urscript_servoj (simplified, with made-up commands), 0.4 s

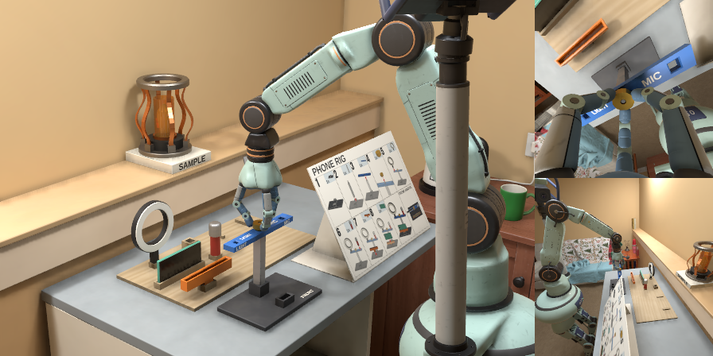R joints -13 15 108 -1 52 168, 432 101 1056, -1 0 -100, -90 -44 1, 25, tips 0 -22 146, 17 10 146, -16 11 146. Torso joints 307. Base. Camera -494 1313 1719, 56 -75 -34, -80 -60 1
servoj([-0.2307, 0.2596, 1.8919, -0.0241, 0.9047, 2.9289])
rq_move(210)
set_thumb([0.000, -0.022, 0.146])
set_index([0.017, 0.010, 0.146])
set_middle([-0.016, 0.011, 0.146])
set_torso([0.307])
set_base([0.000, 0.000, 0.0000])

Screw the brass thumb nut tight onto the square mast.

servoj([-0.2307, 0.2593, 1.8924, -0.0217, 0.9063, 2.2274])
rq_move(194)
set_thumb([0.000, -0.028, 0.146])
set_index([0.022, 0.013, 0.146])
set_middle([-0.020, 0.014, 0.146])
